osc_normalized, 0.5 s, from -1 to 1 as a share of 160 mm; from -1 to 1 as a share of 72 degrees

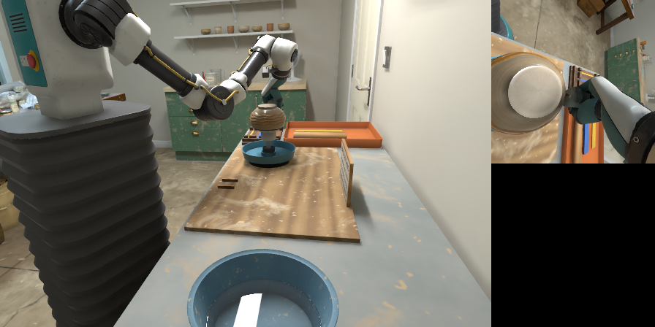R 566 -292 171, 25 -25 -94, 12 97 -22, 0, tips 15 47 121, 23 58 125, 4 57 125, -12 53 121, -27 55 109. Base. Camera -405 -890 412, 73 58 -36, 60 -80 -5

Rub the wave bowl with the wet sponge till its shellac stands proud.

[-0.035, -0.241, 0.065, -0.003, -0.044, -0.154, 1.00, 0.000, 0.000, 0.000, 0.000, 0.000, 0.000, 0.000, 0.000, 0.000, 0.000, 0.000, 0.000, 0.000, 0.000, 0.000, 0.000, 0.000, 0.000]
